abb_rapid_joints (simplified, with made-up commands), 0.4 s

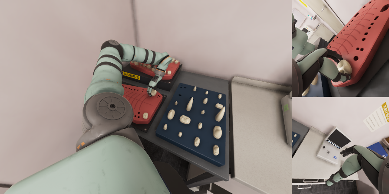R joints 146 67 -91 83 -109 115 -171, 429 -173 489, 0 0 -100, 100 0 0, 81, tips 13 -10 103, 18 89 104, 3 90 105. L joints 70 90 -86 87 -102 123 -13, 336 470 21, 0 0 -100, 93 37 0, 44, tips 13 -10 105, 21 -66 105, 5 -67 105. Torso joints 308. Base. Head 58 44. Camera 67 71 468, 33 62 -71, 85 -52 -5
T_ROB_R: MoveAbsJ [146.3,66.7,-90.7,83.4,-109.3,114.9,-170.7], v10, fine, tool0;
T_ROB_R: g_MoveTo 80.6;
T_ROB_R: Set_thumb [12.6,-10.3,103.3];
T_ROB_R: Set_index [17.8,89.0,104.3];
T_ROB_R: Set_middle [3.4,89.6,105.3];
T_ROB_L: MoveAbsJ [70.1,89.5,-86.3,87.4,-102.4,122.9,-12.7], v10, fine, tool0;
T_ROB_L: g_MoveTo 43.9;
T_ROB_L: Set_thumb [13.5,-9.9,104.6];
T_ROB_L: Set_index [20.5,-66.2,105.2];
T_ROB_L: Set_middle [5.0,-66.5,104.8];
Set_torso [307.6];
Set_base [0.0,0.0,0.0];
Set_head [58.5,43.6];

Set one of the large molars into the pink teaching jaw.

T_ROB_R: MoveAbsJ [146.5,66.7,-90.7,83.4,-109.3,115.0,-170.7], v10, fine, tool0;
T_ROB_L: MoveAbsJ [70.3,89.7,-86.2,87.6,-102.4,123.1,-12.7], v10, fine, tool0;
T_ROB_L: g_MoveTo 50.0;
T_ROB_L: Set_thumb [13.6,-6.3,104.5];
T_ROB_L: Set_index [20.6,-68.9,105.1];
T_ROB_L: Set_middle [5.0,-69.2,104.7];
